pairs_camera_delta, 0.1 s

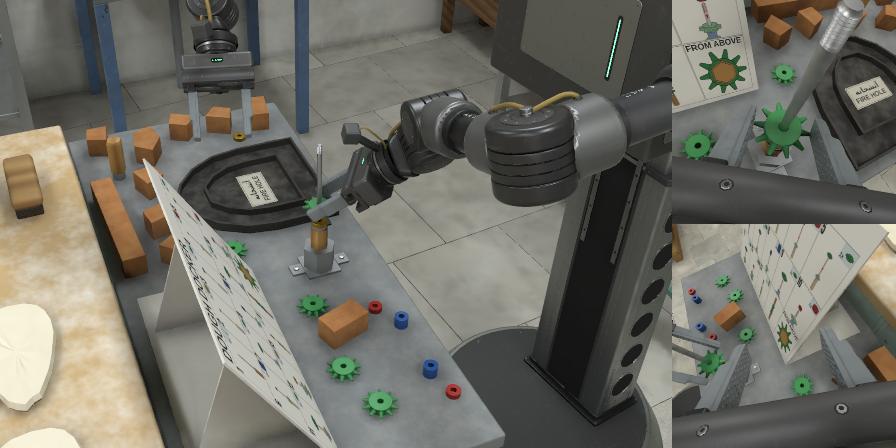R -175 -143 1359, 10 98 -20, -99 8 -12, 66. L -25 -36 1408, -76 41 51, 19 -61 77, 52. Base. Camera 985, 2 -78 -62

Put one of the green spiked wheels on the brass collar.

R: position x=+0 y=+0 z=+0 | L: position x=+0 y=+16 z=+11 rotation rx=+0.0 ry=+0.0 rz=+0.1 grip=+14
